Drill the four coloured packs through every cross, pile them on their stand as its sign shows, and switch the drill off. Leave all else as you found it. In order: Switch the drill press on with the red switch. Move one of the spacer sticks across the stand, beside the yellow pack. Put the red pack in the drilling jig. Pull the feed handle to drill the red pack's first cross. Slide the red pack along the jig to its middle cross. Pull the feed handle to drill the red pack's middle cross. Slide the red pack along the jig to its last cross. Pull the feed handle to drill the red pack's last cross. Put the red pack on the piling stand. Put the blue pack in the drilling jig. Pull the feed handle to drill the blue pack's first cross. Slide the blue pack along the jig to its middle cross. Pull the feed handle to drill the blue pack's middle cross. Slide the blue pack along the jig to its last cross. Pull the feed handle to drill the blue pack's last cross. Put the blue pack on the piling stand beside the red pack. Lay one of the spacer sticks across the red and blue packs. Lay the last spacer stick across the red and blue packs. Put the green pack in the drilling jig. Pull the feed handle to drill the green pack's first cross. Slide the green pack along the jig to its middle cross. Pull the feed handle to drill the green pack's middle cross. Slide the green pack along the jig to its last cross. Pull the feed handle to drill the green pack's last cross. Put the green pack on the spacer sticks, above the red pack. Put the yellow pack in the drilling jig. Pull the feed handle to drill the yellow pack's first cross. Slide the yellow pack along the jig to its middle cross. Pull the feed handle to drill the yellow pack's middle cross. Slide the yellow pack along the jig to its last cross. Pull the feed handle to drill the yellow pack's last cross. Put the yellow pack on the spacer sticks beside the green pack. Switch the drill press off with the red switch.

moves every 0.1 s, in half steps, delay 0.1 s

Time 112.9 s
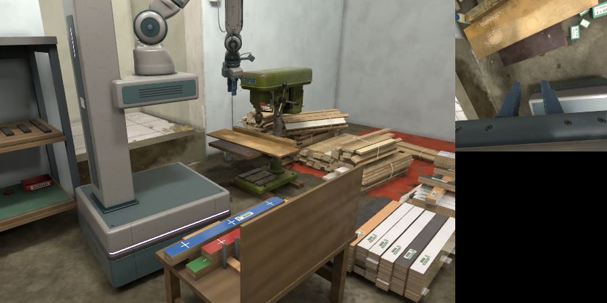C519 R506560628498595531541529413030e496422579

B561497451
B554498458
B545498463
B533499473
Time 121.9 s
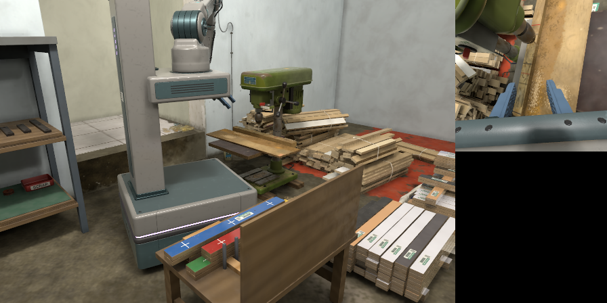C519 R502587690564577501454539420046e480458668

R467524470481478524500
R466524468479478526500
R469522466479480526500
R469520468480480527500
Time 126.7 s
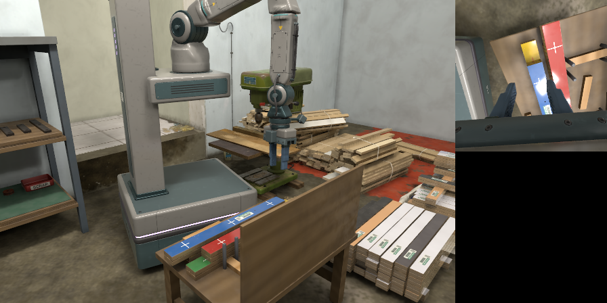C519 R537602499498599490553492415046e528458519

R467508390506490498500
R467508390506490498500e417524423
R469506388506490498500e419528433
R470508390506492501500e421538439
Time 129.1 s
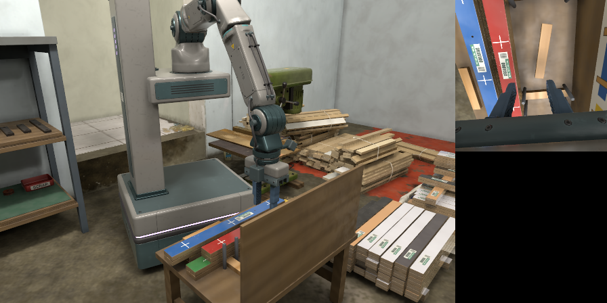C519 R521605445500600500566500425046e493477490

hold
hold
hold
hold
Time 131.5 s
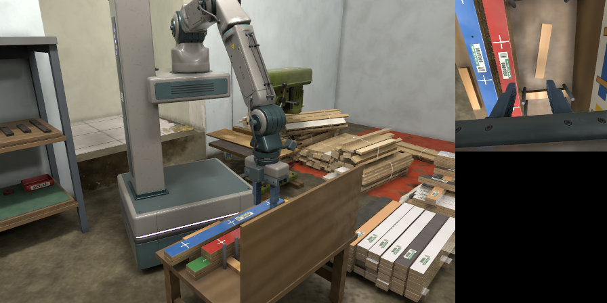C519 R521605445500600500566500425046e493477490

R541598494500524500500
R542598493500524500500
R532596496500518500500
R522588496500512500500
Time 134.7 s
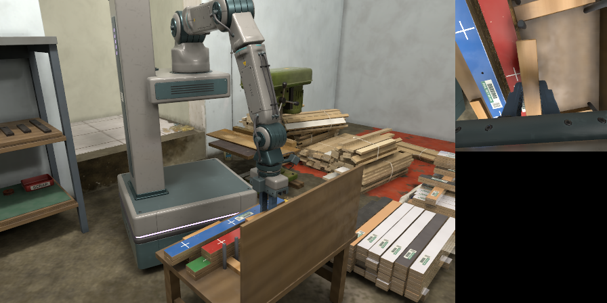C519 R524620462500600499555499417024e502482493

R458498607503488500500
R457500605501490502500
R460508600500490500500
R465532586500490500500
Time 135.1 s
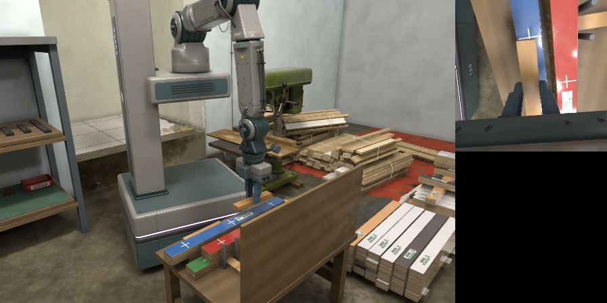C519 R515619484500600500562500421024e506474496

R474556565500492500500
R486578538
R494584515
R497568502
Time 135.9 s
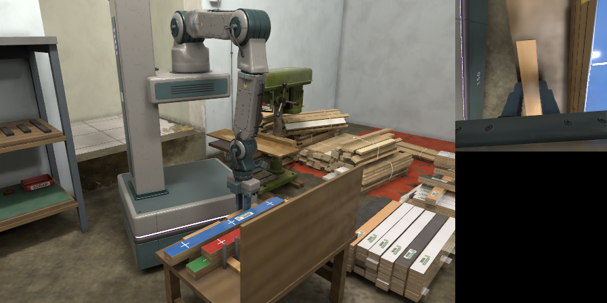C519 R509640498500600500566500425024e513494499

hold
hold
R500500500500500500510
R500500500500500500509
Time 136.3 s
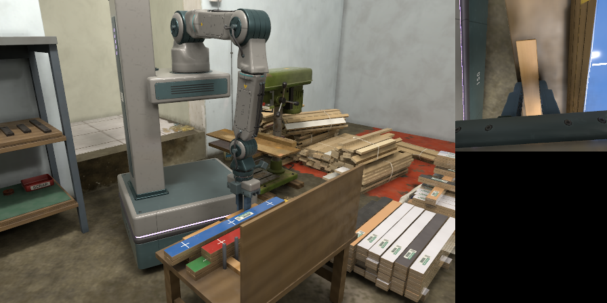C519 R509640498500600500566500425024e513494499

hold
hold
R500486500
R500446500
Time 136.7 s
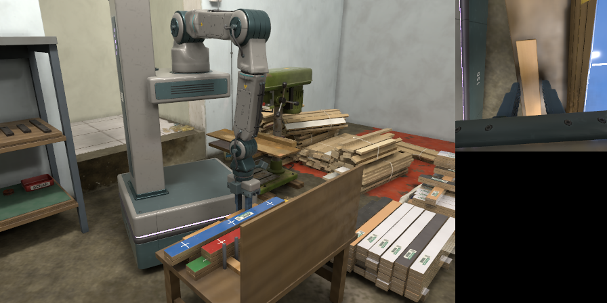C519 R509640498500600500566500425033e513494499

R502412496
R506400485
R515412466
R526438435
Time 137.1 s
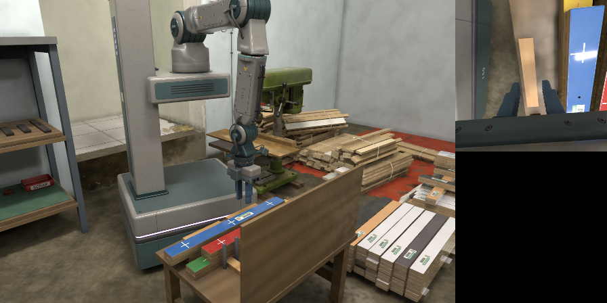C519 R510625497500600500566500425033e512479499

R537462410
R543476395
R543478397e466506481
R539482408e476514485
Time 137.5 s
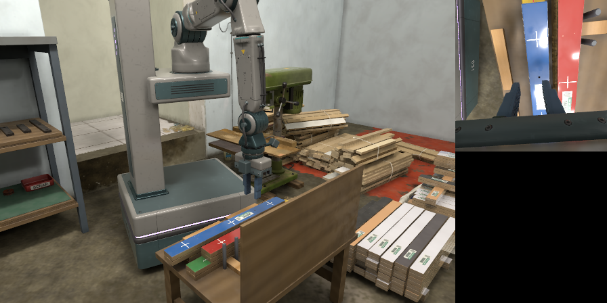C519 R517615481500600500566500425033e504471496

R530486430e486512491
R514494462
R506498488
hold
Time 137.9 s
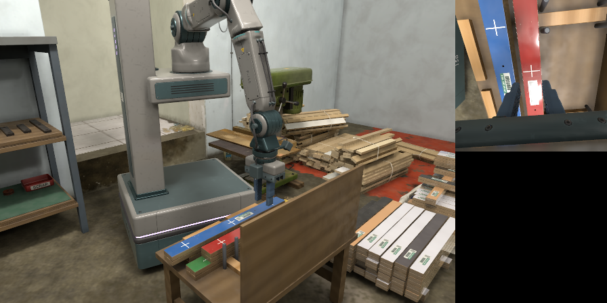C519 R522612466500600500566500425033e501474494

hold
hold
hold
hold
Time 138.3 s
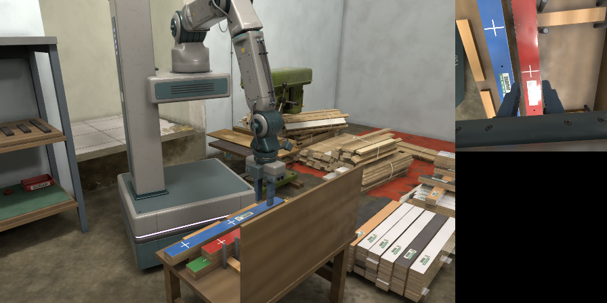C519 R523613466500600500566500425033e501474494

hold
hold
hold
hold
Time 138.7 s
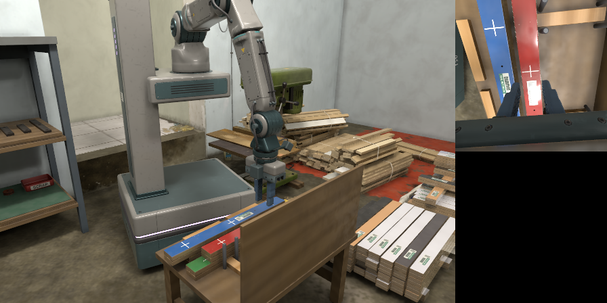C519 R523613466500600500566500425033e501474494

hold
hold
hold
hold
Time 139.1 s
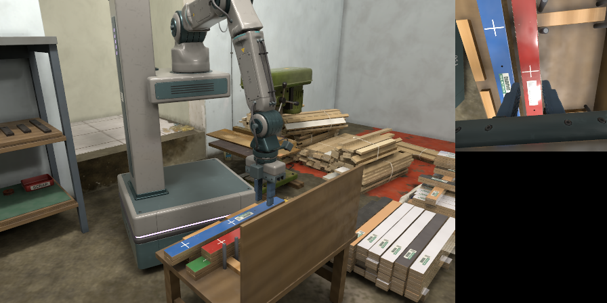C519 R523613466500600500566500425033e501474494

hold
hold
hold
hold
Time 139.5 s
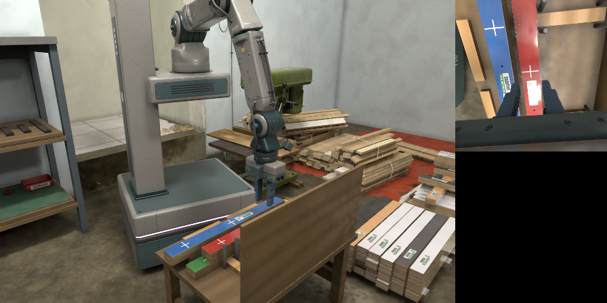C519 R523613466500600500566500425033e501474494

hold
hold
hold
hold
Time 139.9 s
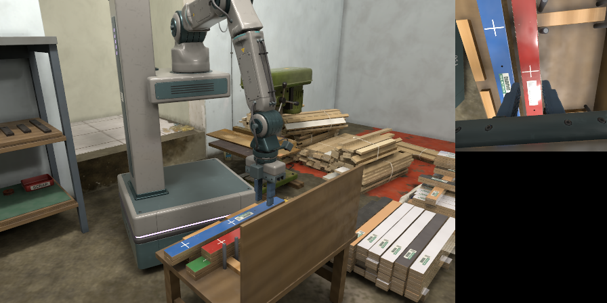C519 R523613466500600500566500425033e501474494

hold
hold
hold
hold
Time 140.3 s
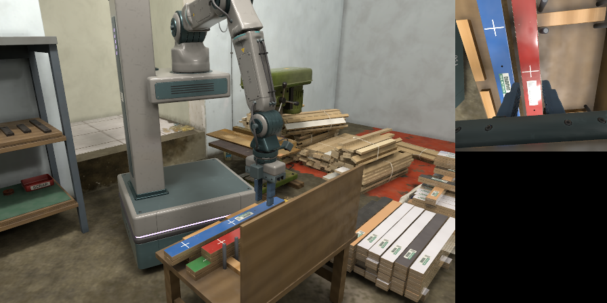C519 R523613466500600500566500425033e501474494

hold
hold
hold
hold
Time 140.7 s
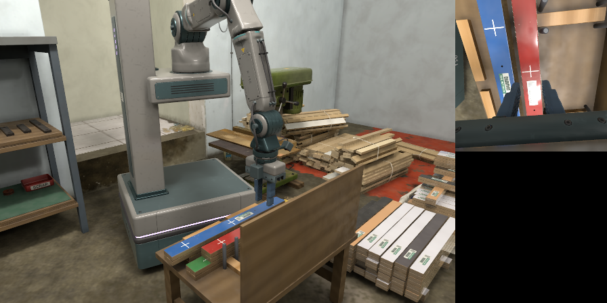C519 R523613466500600500566500425033e501474494

hold
hold
hold
hold
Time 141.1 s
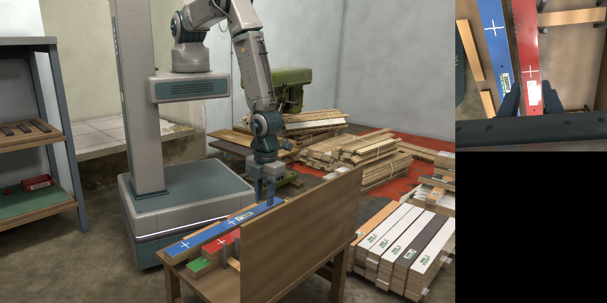C519 R523613466500600500566500425033e501474494

hold
hold
hold
R488528491500500500513
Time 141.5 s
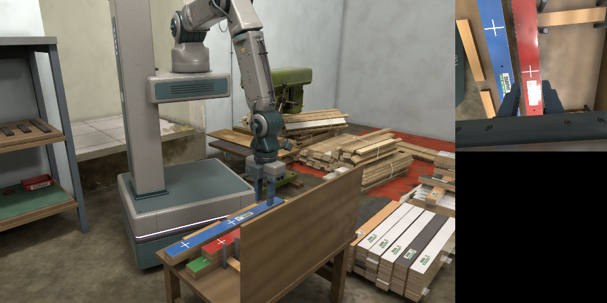C519 R523613466500600500566500425033e501474494

R477556482
R475574484
R486568488
R494562495
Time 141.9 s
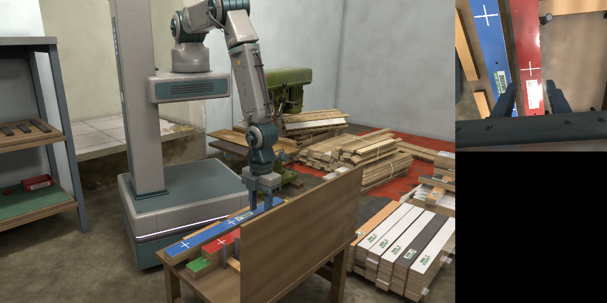C519 R519622463500600500566500425046e498483492

R496552498
R500532500
hold
R500500500
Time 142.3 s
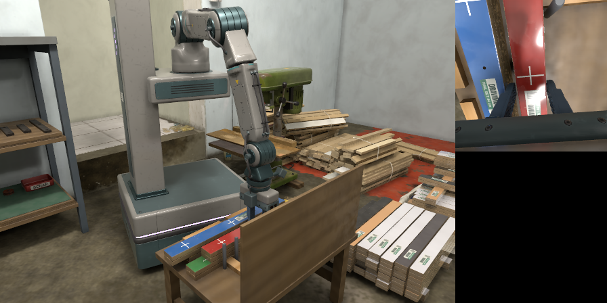C519 R518633463500600500566500425046e498494491

hold
hold
hold
hold
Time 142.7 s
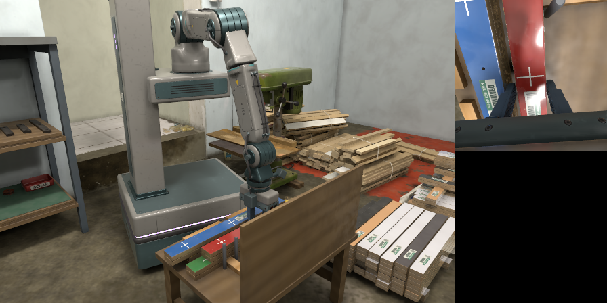C519 R518633463500600500566500425046e498494491

hold
hold
hold
hold
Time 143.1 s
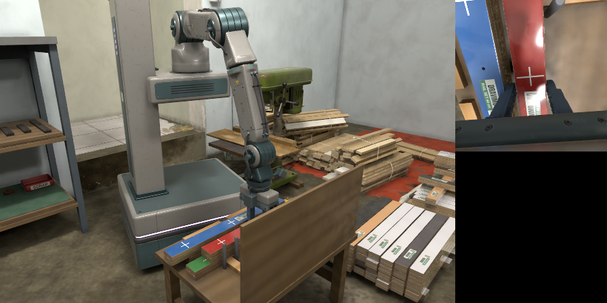C519 R518633463500600500566500425046e498494491

hold
R500500500500500500460
R500500500500500500460
R500500500500500500460
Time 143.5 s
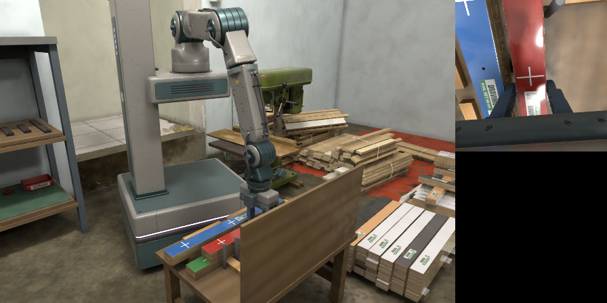C519 R518633463500600500566500425046e498494491

hold
hold
hold
R500500500500500500490
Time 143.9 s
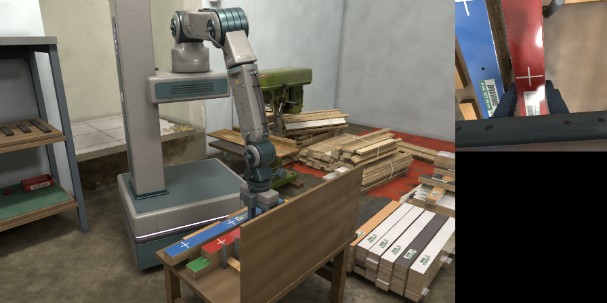C519 R518633463500600500566500425039e498494491

R500500500500500500490
R500490500500500500490
R500456500
R504420505500498500500
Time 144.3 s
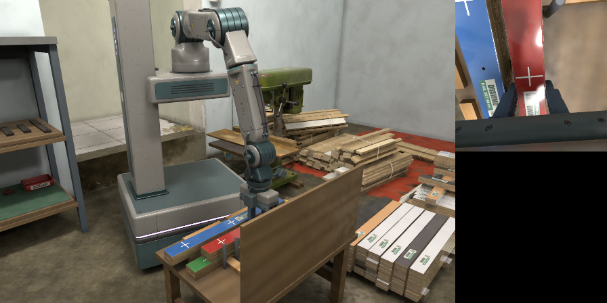C519 R518632463500600500566500425040e498493491

R510404527500494500500
R517416555500488500500
R524444585500482500500
R529468601502478499500
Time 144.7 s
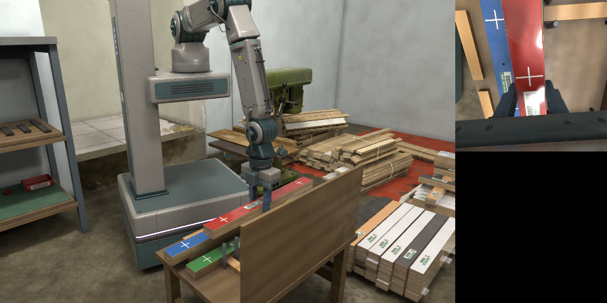C519 R520616468500600499569500428040e501476493

R532480609503476500500
R532480609501476502500
R530482610500476500500
R531482612502474499500
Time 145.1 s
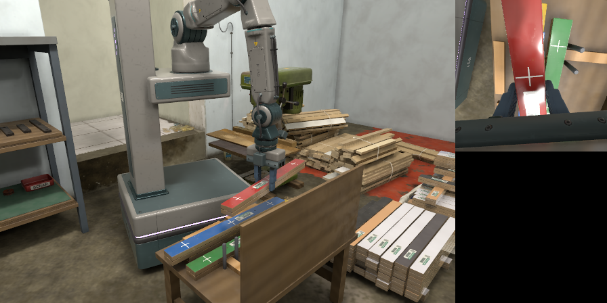C519 R526611490500600500580500440040e514466503

R530484610502474499500
R529486611500472500500
R526488611500472500500
R525490614503470500500
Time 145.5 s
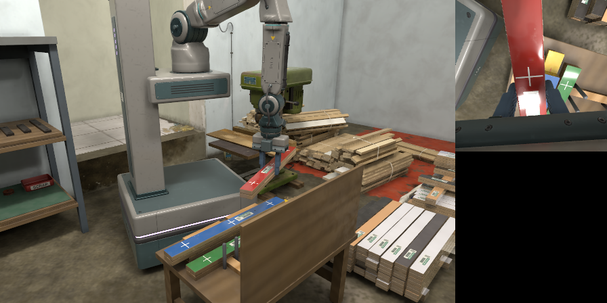C519 R533608515500600499591500458040e533461523

R523494613503468500500
R521496614500466500500
R518500614500466500500
R518502614501464502500
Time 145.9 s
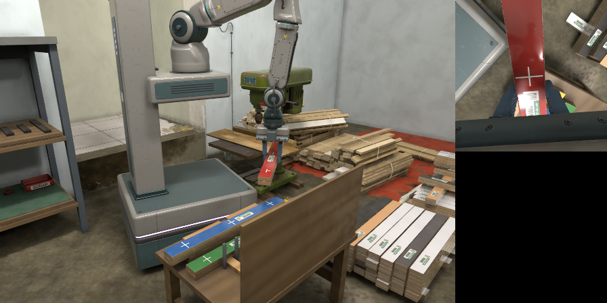C519 R537607536500600500597500477040e543461539

R515504614503462500500e537510610
R515506614502462499500e530510613
R511510612502462499500e523514618
R511512612500462500500e515514616
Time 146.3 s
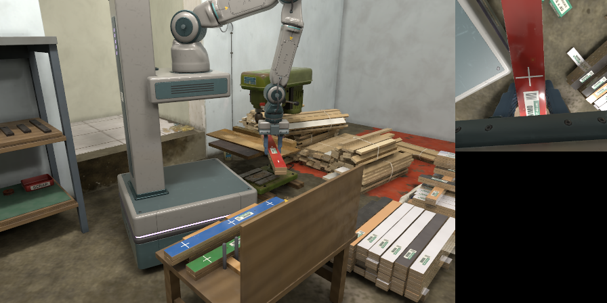C519 R541608559500600500600500504040e552462563

R510510610501462502500e507510615
R510510610503460500500e498512614
R511512607502460499500e491512612
R512512609500462500500e483512608
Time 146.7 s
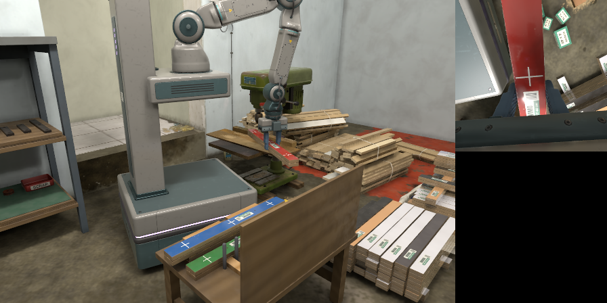C519 R543611582500600500595500532040e554465588

R517514610500464500500e479512598
R529518608502466499500e478514587
R541522604502472499500e482520566
R552524599500480500500e488524547
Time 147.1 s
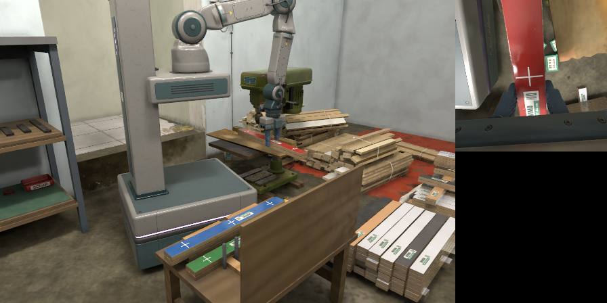C519 R547614604500600500583500555040e550468610

R563526590501486502500
R569528581503490500500
R565528569502494499500
R553522557
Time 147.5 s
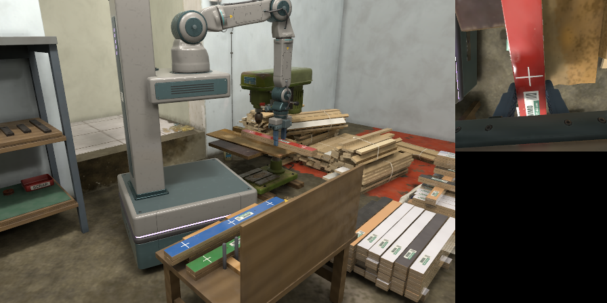C519 R559620623500600500576500565040e549475617

R532510533500498500500
hold
hold
hold
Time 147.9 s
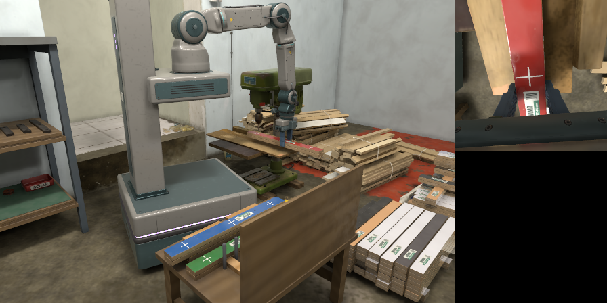C519 R566624631500600500575500566040e549480619

hold
hold
hold
hold
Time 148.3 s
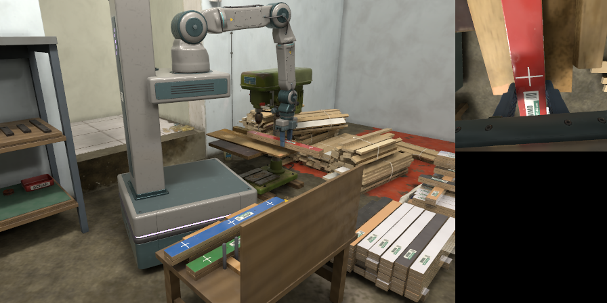C519 R566623630500600500575500566040e549480619

hold
hold
hold
hold
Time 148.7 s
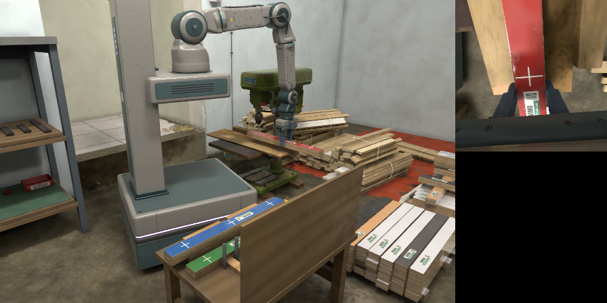C519 R566623630500600500575500566040e549480619

R500506523
R501514544
R501520554
R501520547
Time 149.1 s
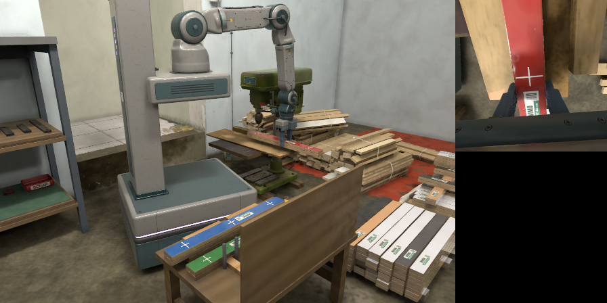C519 R567625635500600500575500566040e548482622

R502520536
R502518523
R502510509
R500502503
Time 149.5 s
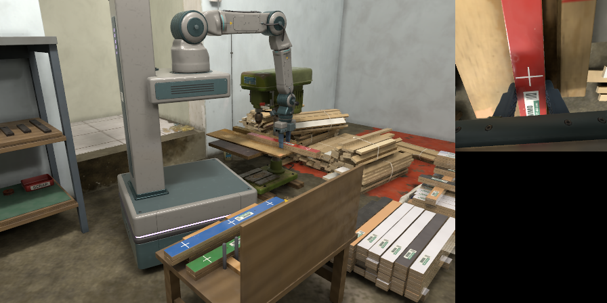C519 R567630643500600500575500566040e546488626

hold
hold
hold
hold
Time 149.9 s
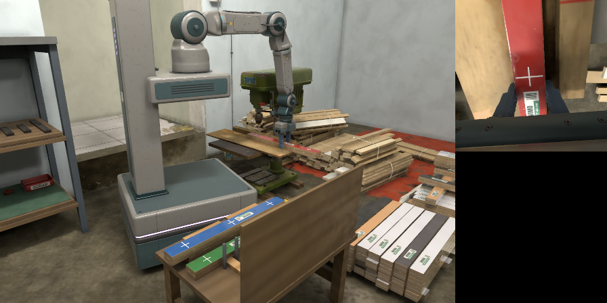C519 R567630643500600500575500566040e546488626

hold
hold
hold
hold
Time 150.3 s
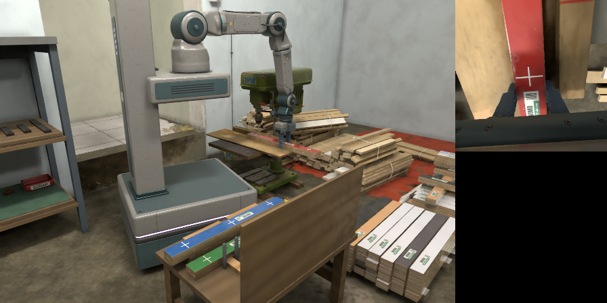C519 R567630643500600500575500566040e546488626

hold
hold
R500498500
hold
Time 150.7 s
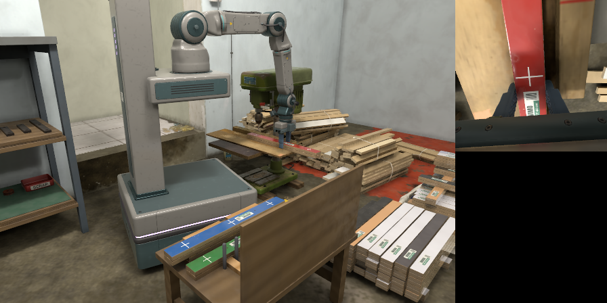C519 R567630643500600500575500566040e546488626

hold
hold
R500500500500500500510
hold
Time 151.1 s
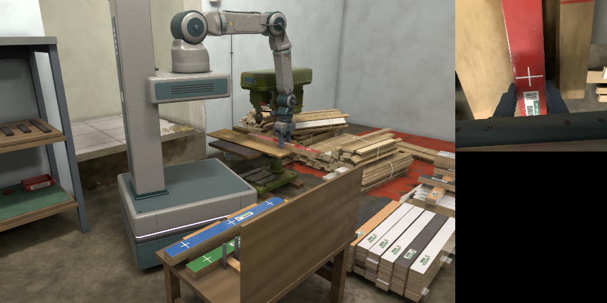C519 R567630643500600500575500566040e546488626

hold
hold
R498498501506500501500
R493496508520504503500
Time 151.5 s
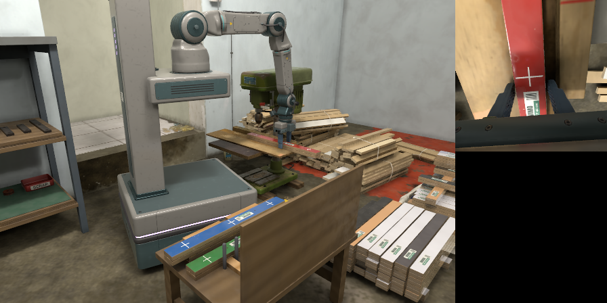C519 R567630643500600500575500566050e546488626

R488492511532506503500
R488488514540508503500
R486486515541508504500
R486486515541508504500
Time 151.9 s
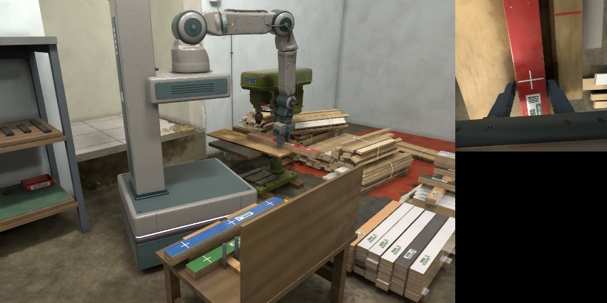C519 R565628645499598519577489563050e553487611

R496486518535506504500
R512492523
R525498526
R526500525
